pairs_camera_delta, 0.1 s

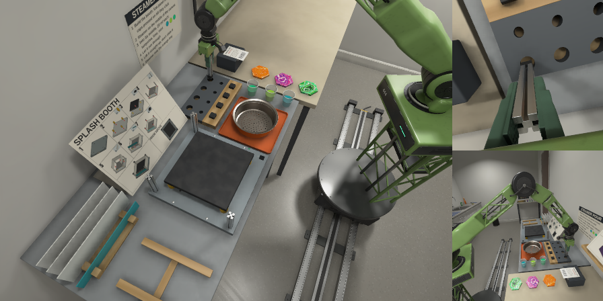R -78 -406 1232, -2 54 84, -44 75 -49, 19. Base. Camera 938, 2 -53 -84

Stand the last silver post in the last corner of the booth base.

position x=+5 y=-15 z=-46 rotation rx=+0.0 ry=+0.1 rz=-0.1 grip=-19
